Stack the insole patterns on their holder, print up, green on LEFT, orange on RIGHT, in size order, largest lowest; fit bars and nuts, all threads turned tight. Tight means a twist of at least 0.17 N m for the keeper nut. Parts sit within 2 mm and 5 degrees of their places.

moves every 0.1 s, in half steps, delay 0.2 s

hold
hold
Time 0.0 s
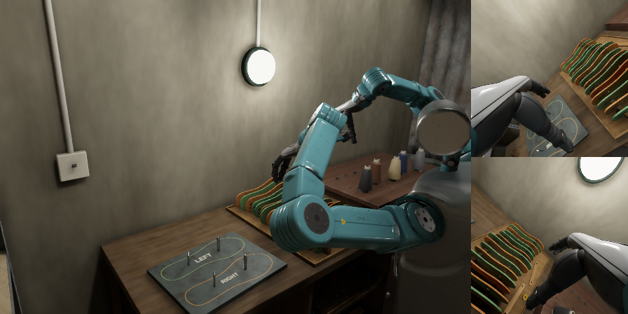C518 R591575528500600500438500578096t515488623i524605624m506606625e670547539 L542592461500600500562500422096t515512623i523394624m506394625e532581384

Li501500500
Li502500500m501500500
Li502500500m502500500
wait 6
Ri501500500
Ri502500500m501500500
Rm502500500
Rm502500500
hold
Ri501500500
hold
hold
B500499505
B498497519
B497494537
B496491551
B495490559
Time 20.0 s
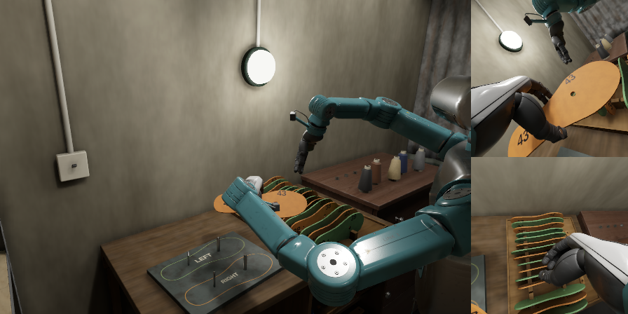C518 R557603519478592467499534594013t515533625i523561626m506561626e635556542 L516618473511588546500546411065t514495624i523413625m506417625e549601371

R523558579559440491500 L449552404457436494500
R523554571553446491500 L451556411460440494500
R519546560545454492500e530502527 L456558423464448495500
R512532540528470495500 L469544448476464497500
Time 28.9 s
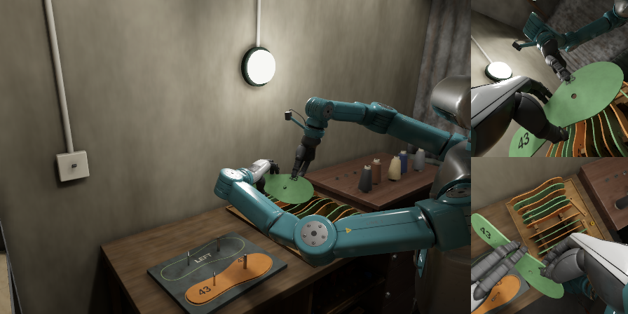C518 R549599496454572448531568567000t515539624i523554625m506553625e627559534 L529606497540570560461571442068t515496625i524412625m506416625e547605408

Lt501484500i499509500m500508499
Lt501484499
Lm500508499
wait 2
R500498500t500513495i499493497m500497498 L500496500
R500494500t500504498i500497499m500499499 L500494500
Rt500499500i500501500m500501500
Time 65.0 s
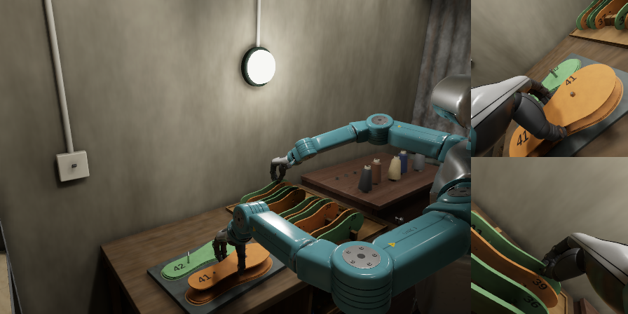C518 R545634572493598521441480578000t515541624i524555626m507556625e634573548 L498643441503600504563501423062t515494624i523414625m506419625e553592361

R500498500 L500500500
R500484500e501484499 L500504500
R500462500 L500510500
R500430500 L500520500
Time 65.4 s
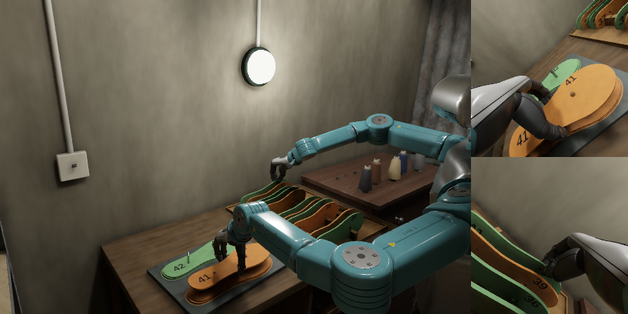C518 R545633572493598521441480578000t515541624i523555625m506555625e634572548 L499643441503600504563501423062t515494624i523414625m506419625e552593361

R500402500500502500500 L500526500t501487500i500506500m500506499
R499394489496506502500 L500528500t500496500i500502500m500502500
R501404472489512504500e500452482 L500522500t500501500i500499500m500499500e500502500
R503432439475524504500e488460471 L500512500t500501500i500499500m500499500e500502500
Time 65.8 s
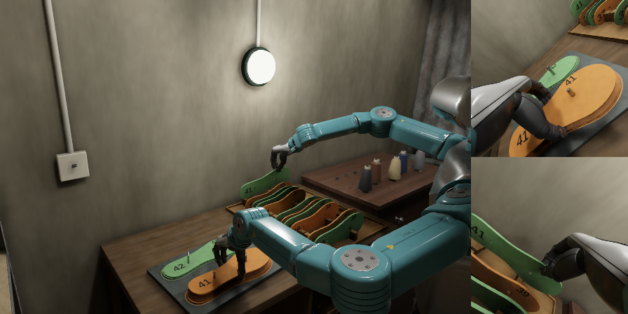C518 R545615572493598520442480579000t514541624i523555625m506555625e636564547 L498648441503600504563501423063t515494624i524414625m506419625e552595361

R504458408463538505500e479474463 Lt500501500i500498500m500498500
R506476385454548507500e474484461 Lt500502500i500497500m500498500
R507484375448554507500e472490459 L500492500t500505500i500494500m500493500
R508490371447554506500e480496466 L500470500t500508500i500491500m500487500
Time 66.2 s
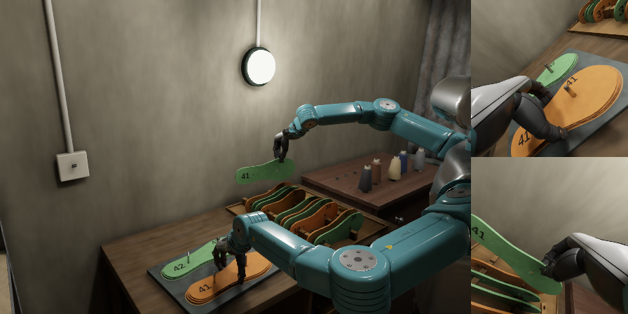C518 R546604553491600497465499594000t514541624i523555625m506555625e633557540 L498649441503600504564501423068t515496624i524411625m506417625e553594361

R509490369447554509500e480498474 L501442501500502500500t500505500i500494500
R510490368447556509500e487496478 L509426514509512502500
R510492368445554508500 L520420531517524505500t500501500i500499500m500497500
R508492373448552507500 L532420555529542507500
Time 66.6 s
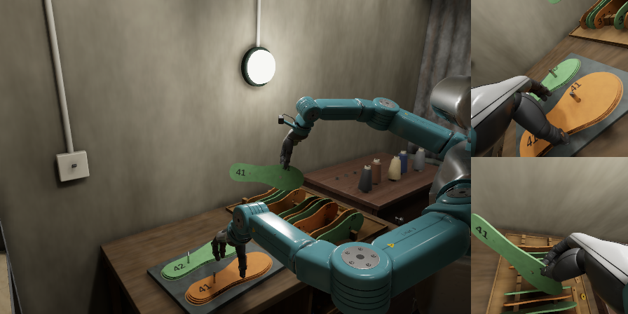C518 R547601524476591466502536593000t515541624i523555625m506555624e629556534 L499639442502600506561503421084t515503624i524404626m506404625e552592360

R510494383452548506500 L543418572539558510500
R509496412463536505500 L549418583546566511500
R504498445476524503500 L549416586549568511500
R500500476487512502500 L548416588550568513500
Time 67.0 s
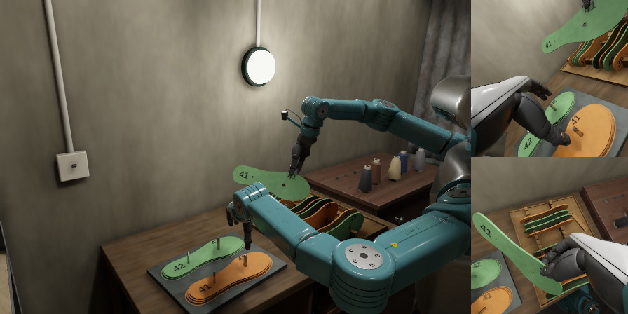C518 R548599499457575450528564572000t515541624i523555625m506554624e627557533 L508621457503595531526529408086t515504624i524403626m506403626e551592362

L548420591550568513500
R500500500 L548424591548566513500
L547434589543562512500
L539462580533548508500
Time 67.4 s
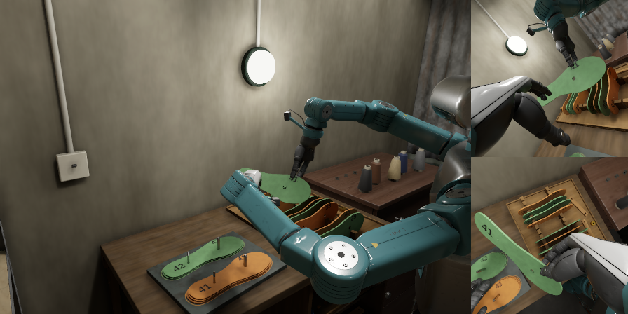C518 R548599496454572448531568566000t515541624i523555625m506554624e627558533 L519603477517580558478560423086t515504624i524403626m506403626e546599380

L531492568522530506500e495506581
L521508545511514502500
Rt501516493m500494498 L511514523
L503510508500500500500
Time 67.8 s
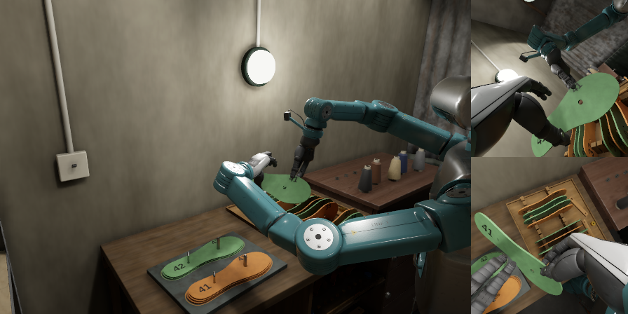C518 R548599496454572448531568567000t515541624i523555625m506554624e627558533 L526599492530569565458571444086t515504624i524403626m506403626e545601398

hold
hold
L502506504498502496500t500497500i500502500m500502500
L504514511498506493500i500501500m500501500
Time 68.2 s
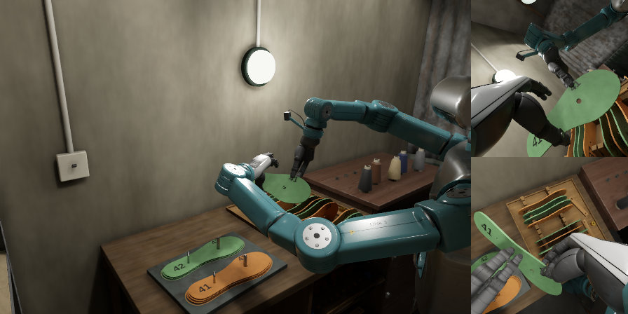C518 R548599496454572448531568567000t515541624i523555625m507554625e627558533 L527600493530569565458571444086t515504624i524403626m506403626e545602399

L507520519498508490500t501492501i500503500m500504500
L510524522499508492500t500499500i500500499m501500500
L508520518500506494500t500494501i500503501m500503500
L505514512t500502500i500501500m500501500
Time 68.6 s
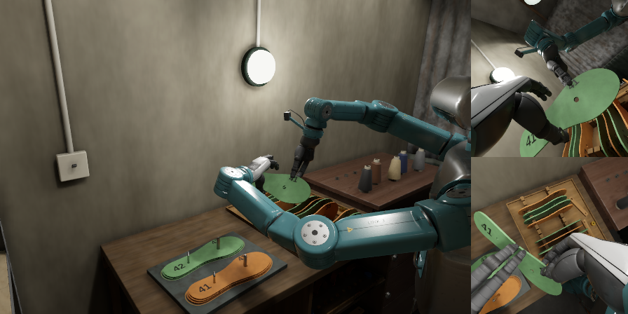C518 R548599496454572448531568567000t515541624i523555625m507554625e627558533 L528604496538568563460573445078t515498625i524405625m506405626e545603405

L503506505t500497500i500503500m500503500
Lt500492500i500505500m500505500
Lt501486500i500507501m500507500
Lt500505499i500498500m500498500
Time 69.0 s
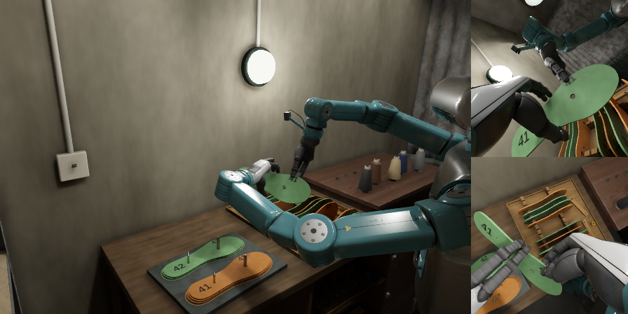C518 R548599496454572448531568567000t515541624i523555625m507554625e627558533 L529606498539568562460574445072t515495625i524409626m506408626e546603407

Lt500506499i500498499m500502499
Li500497499m500505499
Lt500501500m500505500
Lm500505500
